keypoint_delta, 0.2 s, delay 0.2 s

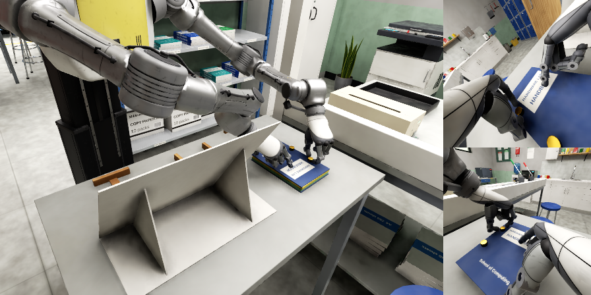R 198 527 757, 30 85 44, 81 2 -59, 75, tips 8 -13 132, 16 109 135, 7 47 81, -11 43 72. L 328 535 765, 1 100 -3, -24 3 97, 12, tips 16 -30 123, 18 -68 123, 7 -48 69, -11 -46 62. Base. Camera 565, 2 55 84, 100 -4 0

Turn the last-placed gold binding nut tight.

R500513500509499492485500510t501507502i496488502m500500500r501500500 L497500499486499495525499508t500500500i500497500m500501510r500503509 B500500500
